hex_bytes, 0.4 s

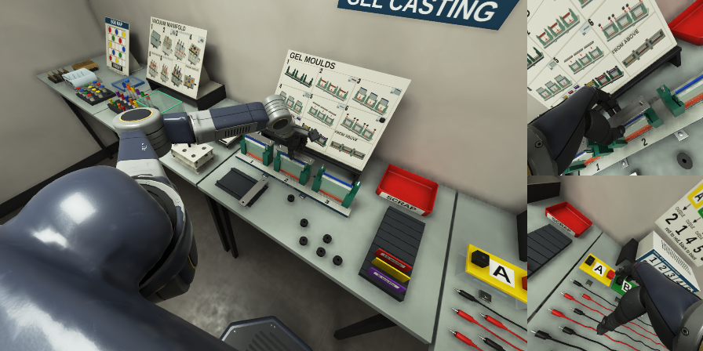R 539 414 40, 0 100 0, 60 0 80, 96, tips 15 -12 123, 21 106 124, 4 106 125, -13 107 122, -28 104 102. L 109 499 540, -1 100 -1, -61 -1 -79, 24, tips 15 -27 124, 24 -66 125, 6 -65 125, -10 -43 56, -22 -42 51. Base. Head 37 49. Camera 617, 0 75 66, 100 0 0

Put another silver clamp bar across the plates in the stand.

800800800800800800000800800800800800800800800800800800800800800800800800800800800800AA27FE8F482D80D77781180275B82A800800800800800800800800800800800
